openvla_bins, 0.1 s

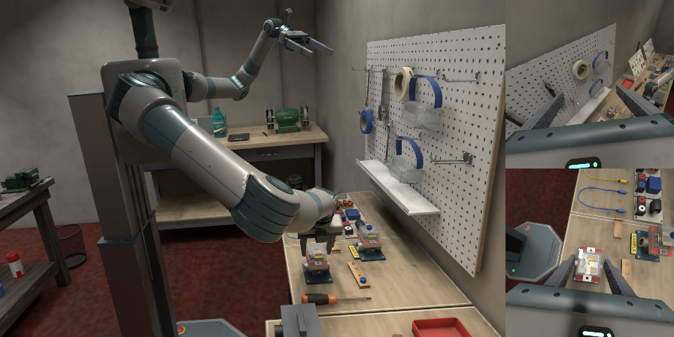R 206 267 1079, 8 69 72, 100 -8 -2, 70. L 259 -445 1280, 67 58 -47, -70 28 -65, 128. Base. Camera 700, -9 -94 -32

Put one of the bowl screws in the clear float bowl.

128 125 127 128 128 128 139 128 128 128 128 128 128 255 128 128 128
